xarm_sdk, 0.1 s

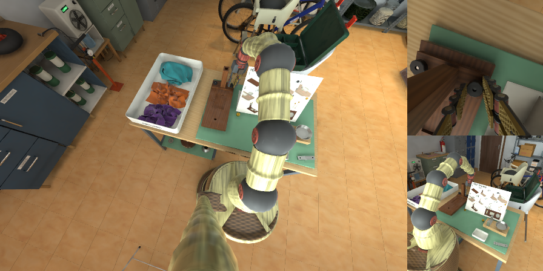R 758 58 885, -6 12 -99, 22 -97 -14, 30. Base. Camera 37 197 1678, 35 3 -93, 9 -100 0
arm.set_servo_cartesian([758.1, 57.7, 885.5, -172.2, 2.0, 13.1])
arm.set_gripper_position(193)
base.move(0.0, 0.0, 0.0)

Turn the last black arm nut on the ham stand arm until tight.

arm.set_servo_cartesian([757.4, 58.3, 884.6, -172.0, 1.0, 20.1])
arm.set_gripper_position(289)
